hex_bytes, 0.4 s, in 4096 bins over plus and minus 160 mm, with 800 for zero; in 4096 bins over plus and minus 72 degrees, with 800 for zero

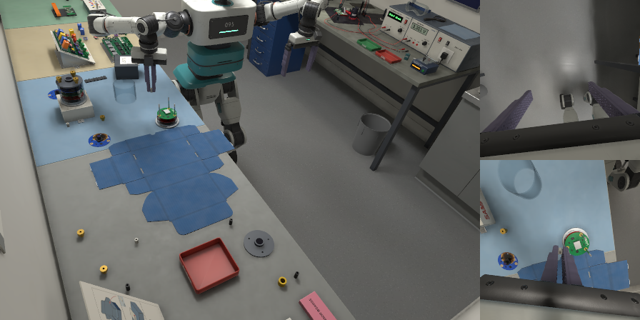R -274 785 1231, -1 100 -1, 99 1 12, 9. L 331 714 1374, 0 100 0, -86 0 -51, 128. Base. Camera 948, 8 68 73, 99 -11 0

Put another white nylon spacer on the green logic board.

91BADB8D480280080CFFF800800800800800800000800800800
